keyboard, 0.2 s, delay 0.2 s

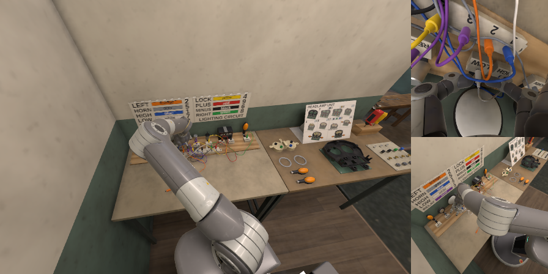R -182 830 752, -20 93 31, -86 -1 -52, 18, tips 0 -22 158, 30 125 157, 0 19 160, -30 125 157. Base. Camera 889, 0 71 71, 100 0 0

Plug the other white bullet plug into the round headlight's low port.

> r4 k4 l3 x1
